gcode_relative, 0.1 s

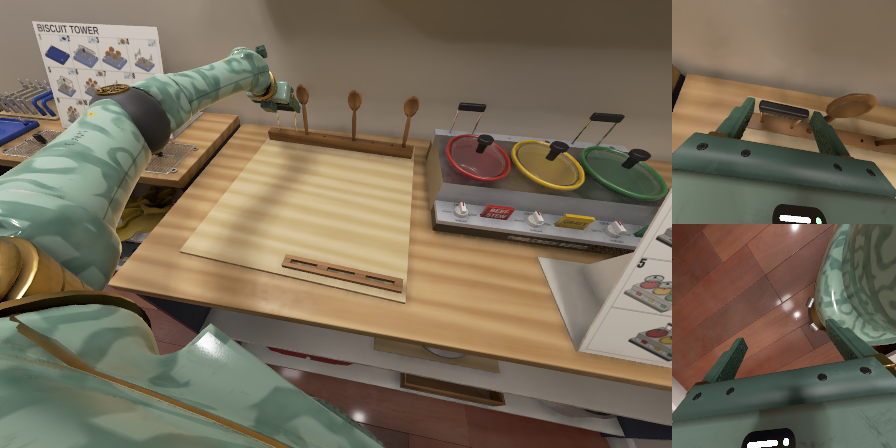R 83 -323 407, -26 0 -97, -1 100 0, 110. L 730 556 972, 69 20 -70, 28 -96 0, 78. Base. Head 30 50. Camera 158 39 1309, 56 32 -77, 50 -87 0

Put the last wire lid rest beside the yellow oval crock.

T2 G91 G1 X0.8 Y0.1 Z-0.2
